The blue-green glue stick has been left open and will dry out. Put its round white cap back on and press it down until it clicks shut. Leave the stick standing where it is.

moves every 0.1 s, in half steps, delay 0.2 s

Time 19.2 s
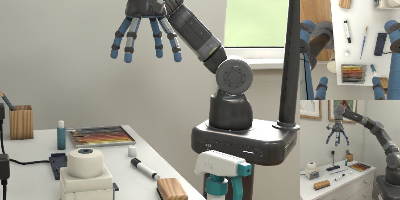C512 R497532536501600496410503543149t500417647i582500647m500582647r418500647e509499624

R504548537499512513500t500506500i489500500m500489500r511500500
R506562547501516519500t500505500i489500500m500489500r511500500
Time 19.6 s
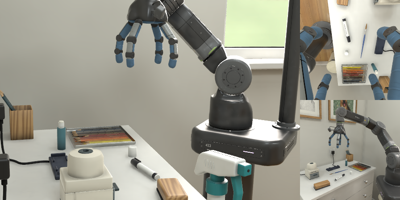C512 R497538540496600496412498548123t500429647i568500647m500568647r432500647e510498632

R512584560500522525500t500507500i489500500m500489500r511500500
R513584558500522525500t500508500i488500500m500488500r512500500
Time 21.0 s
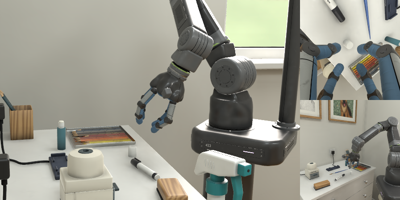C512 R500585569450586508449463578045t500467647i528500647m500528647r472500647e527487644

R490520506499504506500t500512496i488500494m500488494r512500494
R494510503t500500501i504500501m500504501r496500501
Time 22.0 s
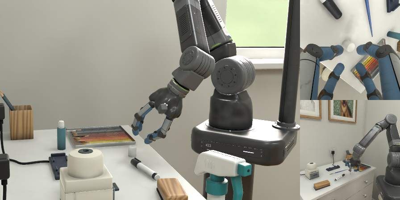C512 R497593572445583510456461581039t500472647i528500647m500528647r472500647e529485638

R467552506
R469548506
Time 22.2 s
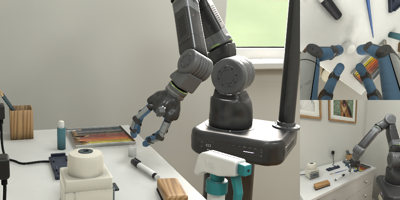C512 R495596572445583511456461581039t500472647i528500647m500528647r472500647e528486636

R476536505
R485524503
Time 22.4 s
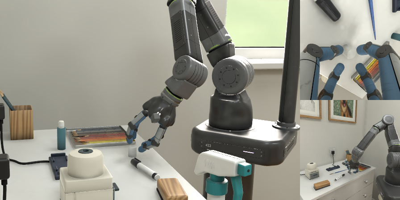C512 R492600572446583511456460581039t500472647i528500647m500528647r472500647e525487634

R492514502
hold
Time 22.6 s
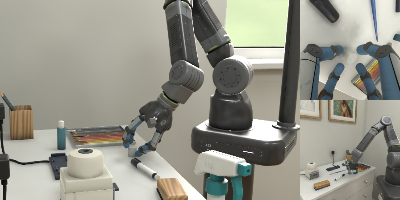C512 R491603573446583511456461581039t500472647i528500647m500528647r472500647e523488633

hold
Rt500502500i497500500m500497500r503500500
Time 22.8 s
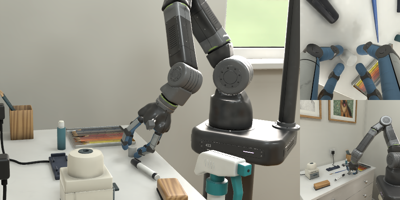C512 R490603573446583511456461581039t500473646i528500647m500528647r472500647e523489633

Rt500501500i498500499m500498499r502500499
Rt500504498i493500497m500493497r507500497
Rt500506497i490500496m500490496r510500496
Rt500506498
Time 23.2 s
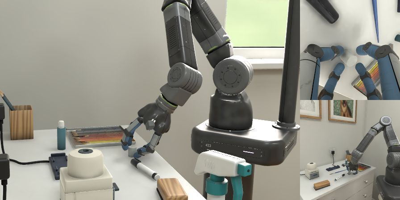C512 R490603573446583511456461581036t500474646i526500646m500526646r474500646e523489633

hold
Rt500495503i506500503m500506503r494500503
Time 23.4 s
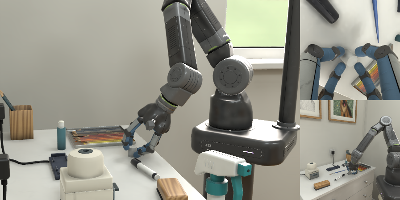C512 R490603573446583511456461581027t500478644i520500644m500520644r480500644e523489633

Rt500498501i501500501m500502501r499500501
Rt500501499i496500499m500496499r504500499
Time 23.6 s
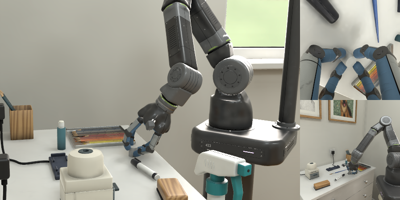C512 R490603573446583511456461581024t500479644i520500644m500519644r480500644e523489633

Rt500505498i492500497m500493497r508500497
Rr506500498
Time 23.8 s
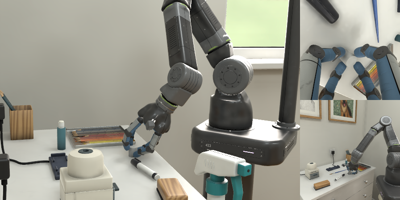C512 R490603573446583511456461581030t500476646i522500645m500522645r478500645e523489633

Rm500496499
hold
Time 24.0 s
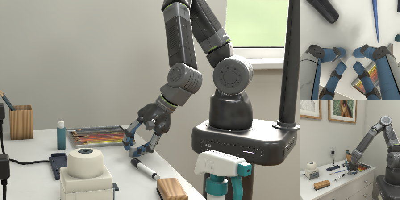C512 R490603573446583511456461581024t500479645i519500644m500518644r481500644e523489633

Rr505500498
R500498500
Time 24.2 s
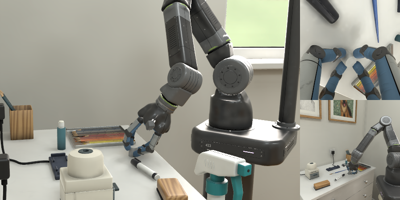C512 R490603573446583511456461581024t500479645i519500644m500518644r481500645e523489633

R500488500
R495472502500498500500
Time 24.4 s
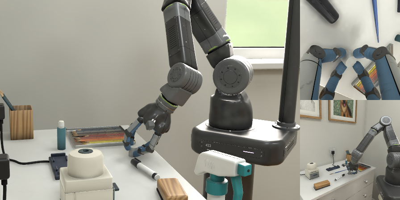C512 R490603573446583511456461581023t500479645i519500644m500518644r481500645e523489633

R484448505499494502500
R465430510501490503500
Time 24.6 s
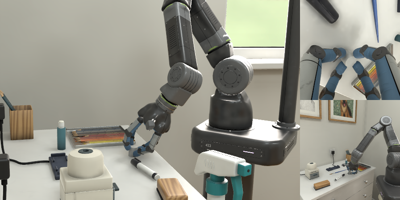C512 R490603573446583511456461581023t500479645i519500644m500518644r481500645e524488634

R443418516500480504500e548488578
R424418521501474507500e537502592
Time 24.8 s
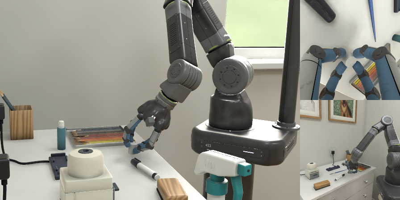C512 R489598573445583510455461580023t500479645i519500644m500518644r481500645e528486637

R413430524500470509500e523514593
R416444523500472509500e515520580
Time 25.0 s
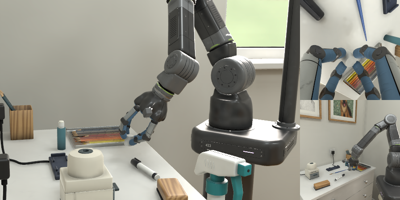C512 R484592574444583507451460578023t500479645i519500644m500518644r481500645e531486644

R432462519501478507500i496500499e507518557
R454478513500486504500
